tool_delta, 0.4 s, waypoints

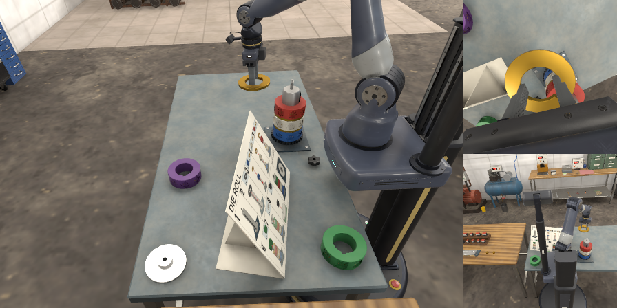R 62 523 1021, 6 100 -2, 24 0 97, 45. Base. Camera 815, -2 65 76, 100 4 0

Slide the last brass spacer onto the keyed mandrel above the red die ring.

R395535481501503517521 B500500500
